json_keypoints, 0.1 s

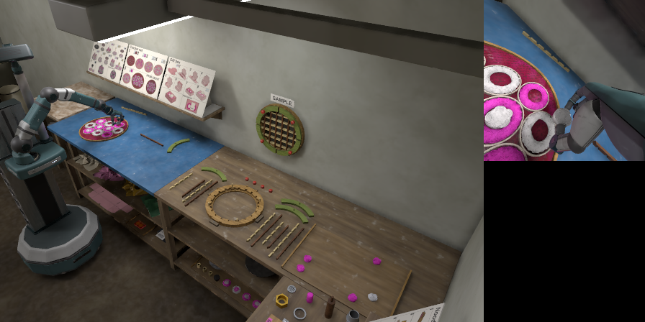R 40 666 70, 0 -1 -100, -1 100 -1, 20, tips 17 23 106, 17 71 108, 7 45 63. Base. Camera 2211 -556 1393, -51 63 -59, 78 62 -1
{"arm": {"points": [39.4, 667.2, 189.9, 40.0, 646.5, 70.0, 39.5, 686.3, 69.7], "thumb": [16.9, 22.7, 106.2], "index": [17.2, 70.6, 108.3], "middle": [6.5, 44.5, 62.5]}, "base": [0.0, 0.0, 0.000]}

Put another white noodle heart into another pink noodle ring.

{"arm": {"points": [-2.3, 695.3, 181.9, -1.9, 682.9, 61.9, -3.6, 707.8, 61.9], "thumb": [16.6, 27.4, 104.4], "index": [17.9, 64.7, 105.9], "middle": [6.5, 44.6, 62.4]}}
